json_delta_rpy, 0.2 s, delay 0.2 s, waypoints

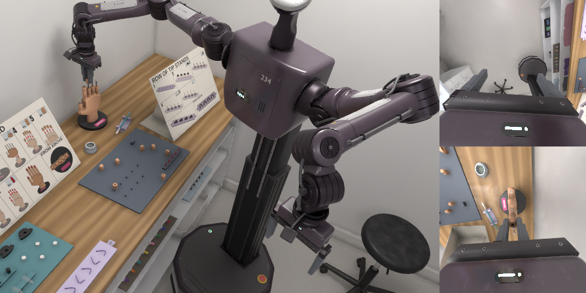R 282 -707 1074, 0 0 -100, 27 -96 0, 16. L 472 410 1325, 0 0 -100, 0 -100 0, 110. Base. Camera 1032 569 2064, -60 -44 -66, -69 71 15

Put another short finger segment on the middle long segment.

{"right": {"position": {"x": 0.1, "y": 0.5, "z": -1.3}, "rotation": {"roll": 0.1, "pitch": -0.1, "yaw": 0.1}, "grip": 0.00}, "left": {"position": {"x": -0.2, "y": 0.7, "z": -0.2}, "rotation": {"roll": -0.1, "pitch": 0.0, "yaw": 0.0}}, "base": {"forward": 0.1, "left": -0.2, "turn_left": 0.1}}
